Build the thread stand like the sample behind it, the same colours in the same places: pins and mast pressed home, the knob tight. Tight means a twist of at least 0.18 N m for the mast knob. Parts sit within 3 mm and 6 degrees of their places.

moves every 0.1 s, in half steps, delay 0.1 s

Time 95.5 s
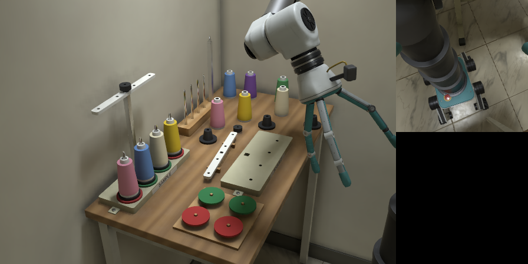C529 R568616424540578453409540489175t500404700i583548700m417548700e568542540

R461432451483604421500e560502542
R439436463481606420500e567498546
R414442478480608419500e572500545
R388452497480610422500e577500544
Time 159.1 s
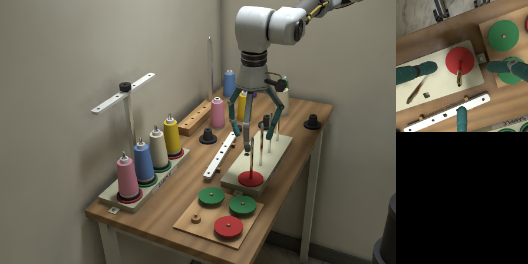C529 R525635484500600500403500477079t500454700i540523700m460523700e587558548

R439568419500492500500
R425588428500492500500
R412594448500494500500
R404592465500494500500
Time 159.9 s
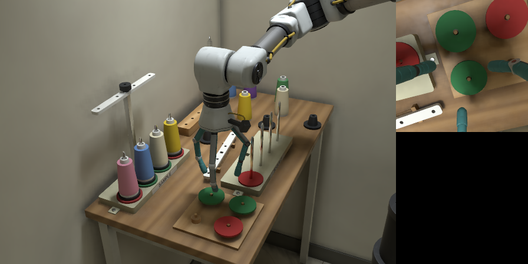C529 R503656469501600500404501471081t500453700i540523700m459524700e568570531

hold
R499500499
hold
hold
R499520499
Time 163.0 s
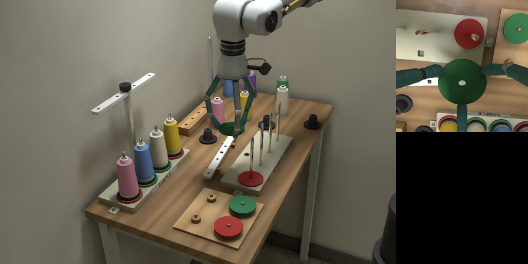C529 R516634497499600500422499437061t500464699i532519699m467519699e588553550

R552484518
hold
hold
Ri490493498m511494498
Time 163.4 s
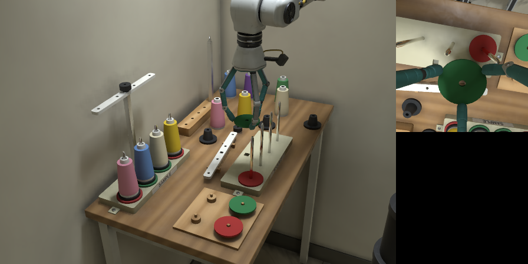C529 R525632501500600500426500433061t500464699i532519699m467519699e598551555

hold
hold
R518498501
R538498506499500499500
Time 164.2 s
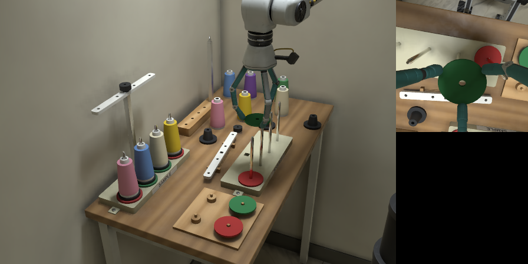C529 R533632503500600500426500433061t500464699i532518699m467519699e604550556

R514522499
R504530498
R500538497
R500550497t500507499i489495498
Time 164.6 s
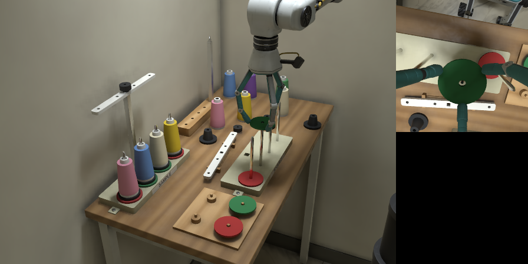C529 R535637503501600499426500432061t500464699i532518699m467519699e608553557

R500574497
R500600497e501542490
R500620497
R500624497
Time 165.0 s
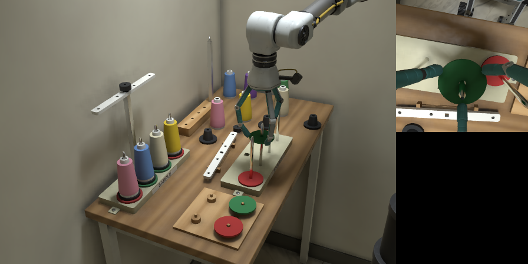C529 R535651503501600499426500432061t500464699i532519699m467519699e607559555

R500610497
R501584496t500505499i492495498m508495498
R501552496t500502500i497498500m503498500
R501526499t500499500i501500500m499500500
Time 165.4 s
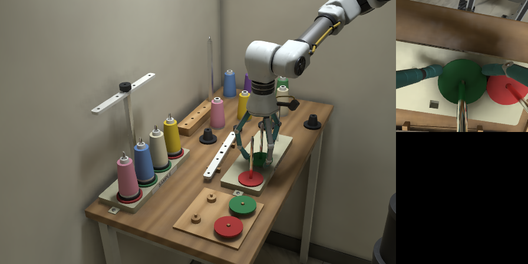C529 R535665503501600499426500433061t500464699i532519699m467519699e606565553

R501510499t500499500i501501500m499501500
Rt500498500i502501500m499501500
Rt500498500i502501500m498501500
R500498497t500494500i505503500m495503500
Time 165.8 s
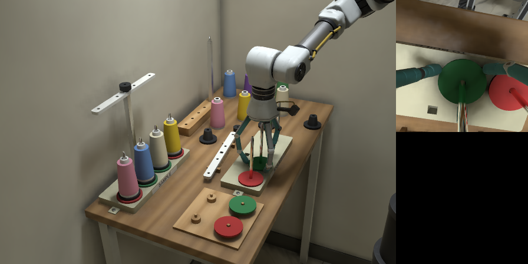C529 R535668503501600499426500432066t500461700i534520700m466520700e607567552

Rt500494500i505503500
Rt500495500
R500494497m499500500
R500472497
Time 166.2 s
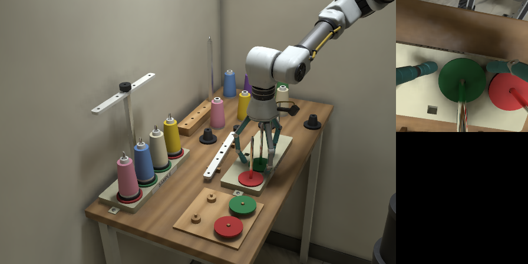C529 R535668503501600499426500432077t500455700i539523700m461523700e607567552

R500444497
R501406499
R501378499e509438522
R501360499e508426524
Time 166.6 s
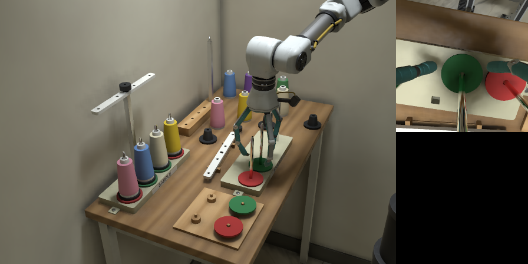C529 R535656503500600499426500433077t500455700i539523700m461523700e608562554

R500354494
R495368476
R484392452t500498500i502501500m499501500
R471444419
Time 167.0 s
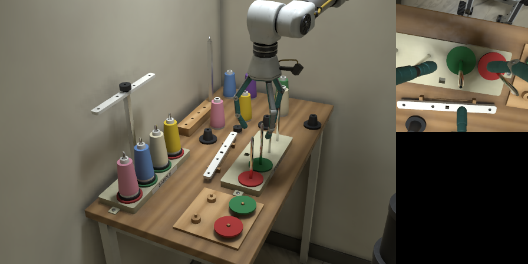C529 R534637502500600499426500433078t500455700i539523700m461523700e607553557

R461492393t500499500
R454528376
R453544369
R453552369e393550433
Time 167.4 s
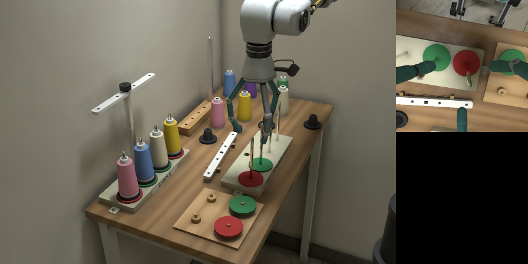C529 R527636484501600500426500432080t500453700i541524700m460523700e589556550

R454556370e398550427
R460574381e415556427
R465588399500500503500
R478592430
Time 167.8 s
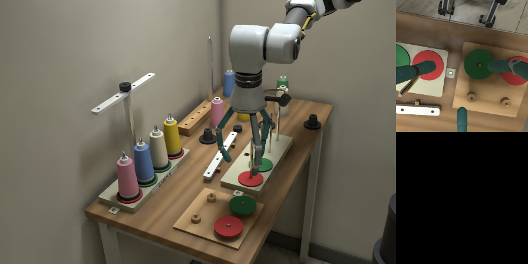C529 R521645467501600500426501433081t500453700i541524700m460523700e576562541

R487580458
R495554482
R500530492
hold
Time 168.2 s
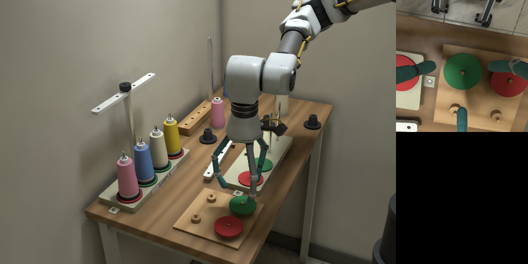C529 R519657460500600500426500433081t500453700i541524700m460523700e571571533

hold
hold
hold
R500518497
R500540497
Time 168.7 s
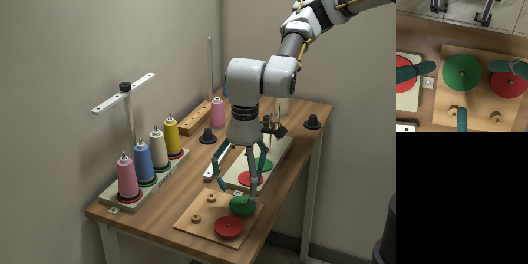C529 R518659460500600500426500433081t500453700i541524700m460523700e572572533

R500556497
R500558497t500503500i498498500m502498500
R501544499t500508500i493496500m507496500
Rt500512500i490494500m510494500
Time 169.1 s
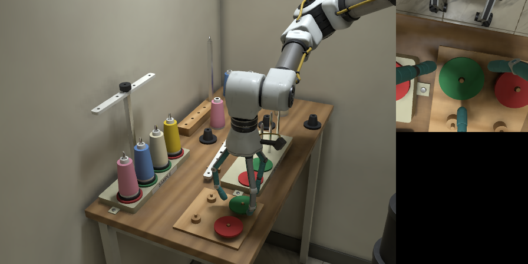C529 R518666460500600500426500433078t500455700i540523700m461522700e572576532

Rt500501500i499499500m501499500
R500502497t500505499i493496499m507496499
Rt500509498i489494498m511494498
Rm512493498
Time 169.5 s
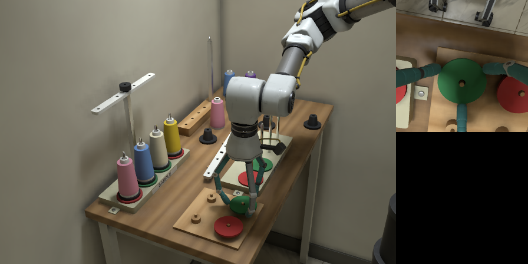C529 R518669460500600500426500433062t500463699i533519699m468518699e573577531

Rt500509499i489494498
Rt500508499
hold
R500490497m511494498
R501480499
R501458499
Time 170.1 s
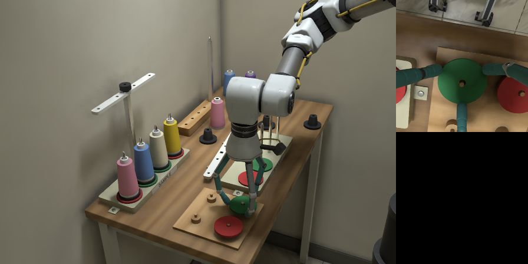C529 R518668460500600500426500433061t500463699i532519699m468519699e573577531

R501436499e492466514
R500406497e488450519
R501382499e487436523
R509368508
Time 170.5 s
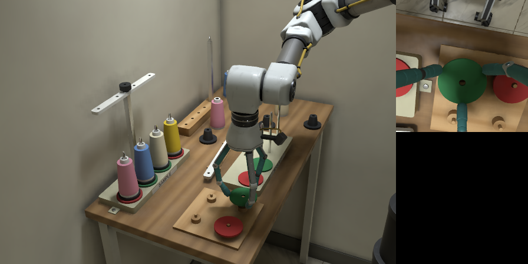C529 R518660460500600500426500433061t500463699i532519699m468519699e572573533

R521364525
R540382551
R555404576
R567434598
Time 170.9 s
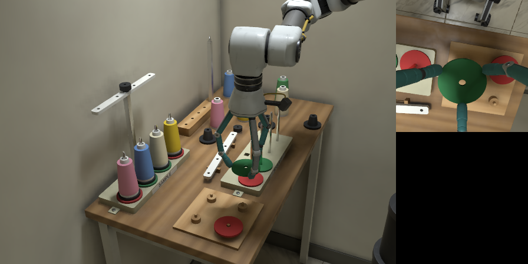C529 R522638465499600500426499433061t500463699i532519699m468519699e576560542

R569454613
R563468624
R549474630
R531476635
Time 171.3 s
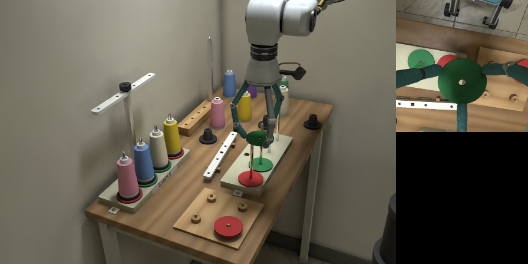C529 R532631483499600499426499432061t500463699i532519699m468519699e595554553

R514478638e605458537
R498480640e589460528
R491488633e574470520
R490508605e553488511
